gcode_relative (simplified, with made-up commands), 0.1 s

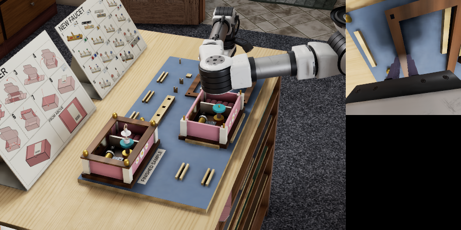R 667 -126 34, -4 -1 -100, -20 98 0, 19. Base. Camera -72 1401 1060, 44 -69 -57, -86 -52 -2

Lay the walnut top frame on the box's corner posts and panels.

G91 G1 X0.0 Y-0.1 Z16.1 A0.0 B0.0 C0.0 S13.1
